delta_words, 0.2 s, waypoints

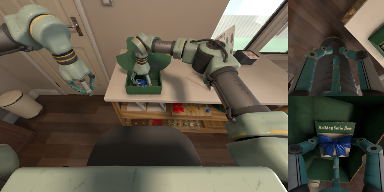R -12 435 456, 0 100 0, -31 0 -95, 78, tips 0 -56 147, 44 26 147, -30 17 145. L -250 326 288, 0 100 0, 34 0 94, 21, tips 0 19 147, 16 -9 146, -16 -9 146. Base. Head 0 52. Camera 487, 0 79 62, 100 0 0

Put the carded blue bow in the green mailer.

R down 1 tipaway 0 close 15t500509500i490491499m500501500 L right 0 tipaway 0 close 1t500500500i500500500m500500500 B500500500 E500500
